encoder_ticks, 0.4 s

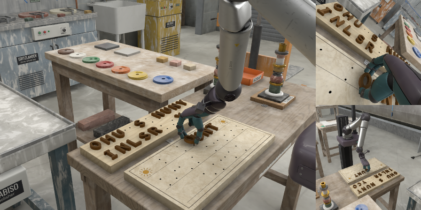R joints -24 57 -30 115 144 33 -132, 531 11 55, 0 0 -100, 100 9 0, 38, tips 16 18 124, 24 72 125, 6 72 125, -10 43 56, -22 42 51. Torso joints 766. Base. Camera -52 713 601, 66 -62 -43, -68 -73 1
1774,2696,1704,3356,3681,2427,551,38,16,18,124,24,72,125,6,72,125,-10,43,56,-22,42,51,766,0,0,2048

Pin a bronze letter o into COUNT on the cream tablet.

1772,2722,1703,3347,3699,2440,546,23,16,30,122,23,65,124,6,66,123,-10,43,55,-22,42,51,766,0,0,2048
